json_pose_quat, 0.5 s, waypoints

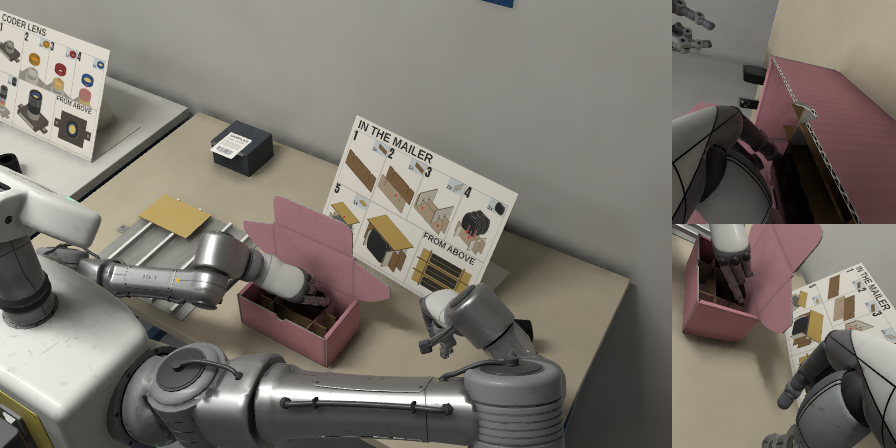R 534 -368 177, 8 -5 -100, 62 78 2, 15, tips 15 28 134, 16 73 135, 6 48 80, -11 44 71. L 582 -45 72, 64 -1 -77, -4 100 -4, 57, tips 10 -2 135, 17 -101 137, 7 -48 68, -11 -46 60. Base. Camera -267 -675 1257, 61 40 -68, 53 -85 -1
{"right": {"position": [0.534, -0.368, 0.177], "rotation": [0.048, 0.331, 0.942, -0.008], "gripper": 0.015, "thumb": [0.015, 0.028, 0.134], "index": [0.016, 0.073, 0.135], "middle": [0.006, 0.048, 0.080], "ring": [-0.011, 0.044, 0.071]}, "left": {"position": [0.582, -0.045, 0.072], "rotation": [0.339, -0.026, 0.940, -0.013], "gripper": 0.057, "thumb": [0.010, -0.002, 0.135], "index": [0.017, -0.101, 0.137], "middle": [0.007, -0.048, 0.068], "ring": [-0.011, -0.046, 0.060]}, "base": [0.000, 0.000, 0.000]}

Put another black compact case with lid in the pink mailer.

{"right": {"position": [0.599, -0.444, 0.131], "rotation": [0.249, 0.123, 0.961, 0.000], "gripper": 0.046, "thumb": [0.011, 0.008, 0.134], "index": [0.016, 0.094, 0.136], "middle": [0.006, 0.047, 0.080], "ring": [-0.011, 0.044, 0.070]}, "left": {"position": [0.580, -0.046, 0.093], "gripper": 0.061, "thumb": [0.009, 0.002, 0.135], "index": [0.017, -0.103, 0.137], "ring": [-0.011, -0.045, 0.061]}}
